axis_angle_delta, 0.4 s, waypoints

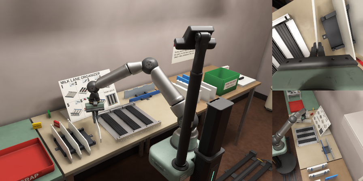R 468 354 100, -18 6 -98, 31 95 0, 5. Base. Camera -599 903 917, 70 -56 -45, -61 -79 5

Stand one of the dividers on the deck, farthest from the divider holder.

position: -0.2 -7.5 0.6; rotation: -0.01 0.01 -1.00 28.9; gripper: 0.0
base: 0.0 0.0 0.0
